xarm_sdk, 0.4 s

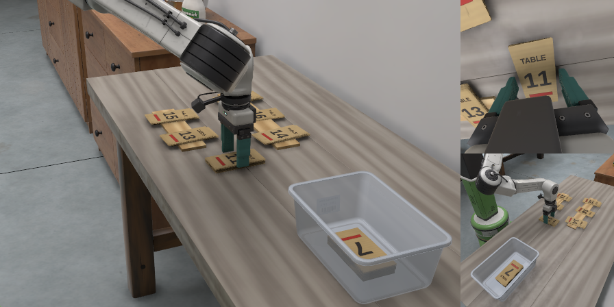R 676 -20 823, 0 0 -100, 0 -100 0, 76. Base. Camera 113 -1283 1498, 36 82 -44, 92 -40 0
arm.set_servo_cartesian([675.8, -20.1, 822.8, -180.0, 0.1, 0.2])
arm.set_gripper_position(691)
base.move(0.0, 0.0, 0.0)

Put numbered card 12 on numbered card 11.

arm.set_servo_cartesian([690.6, 13.0, 841.4, -180.0, 0.0, 0.1])
base.move(0.0, -0.1, 0.0)
